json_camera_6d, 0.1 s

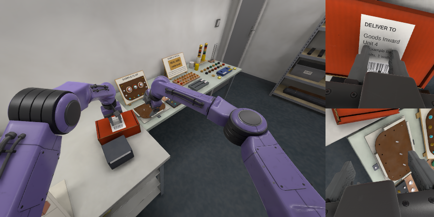R -81 -12 715, -35 41 84, -41 -88 25, 94. L -271 77 725, 0 74 67, 88 -32 35, 36. Base. Head -2 42. Camera 633, 0 -74 -67
{"right": {"position": [-0.081, -0.012, 0.715], "rotation": [-0.842, 0.256, -0.475, -0.409, -0.877, 0.252], "gripper": 0.094}, "left": {"position": [-0.271, 0.077, 0.725], "rotation": [-0.469, -0.594, 0.654, 0.883, -0.317, 0.345], "gripper": 0.036}, "base": [0.000, 0.000, 0.000], "head": [-0.035, 0.738]}

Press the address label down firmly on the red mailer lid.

{"right": {"position": [-0.081, -0.012, 0.716], "rotation": [-0.842, 0.255, -0.475, -0.409, -0.877, 0.253], "gripper": 0.094}, "left": {"position": [-0.270, 0.077, 0.726], "rotation": [-0.469, -0.591, 0.656, 0.883, -0.317, 0.345], "gripper": 0.036}, "base": [0.000, 0.000, 0.000], "head": [-0.035, 0.738]}
